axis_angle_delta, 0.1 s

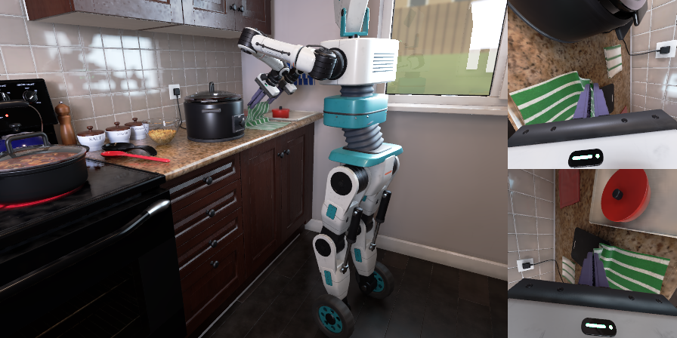R 636 -81 1034, 69 19 -70, -68 -18 -71, 2. L 584 112 1033, 68 18 -71, 68 18 71, 8. Base. Camera -678 1246 1226, 71 -64 -31, -68 -74 -3

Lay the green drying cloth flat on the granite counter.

right position: -1.2 -0.3 -0.9; rotation: -0.47 0.87 0.18 0.2; gripper: 0.3
left position: -1.3 -0.3 -0.9; rotation: 0.44 0.51 0.73 0.8; gripper: 0.6
base: 0.0 0.0 0.0
